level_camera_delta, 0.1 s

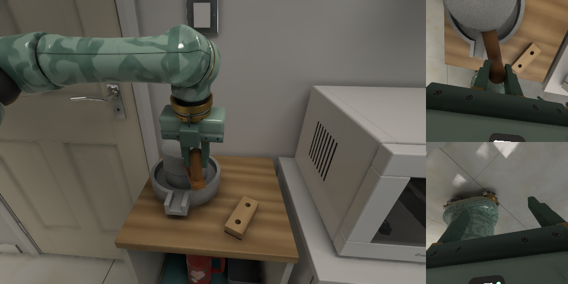R 392 625 -8, -12 97 -19, 85 0 -53, 110. L -35 254 354, 0 98 18, 100 2 -10, 25. Base. Head 32 30. Camera 1231, 0 51 86, 100 0 0

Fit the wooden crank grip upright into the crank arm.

R500500500500500500500 L529500516501500498475 B500500500
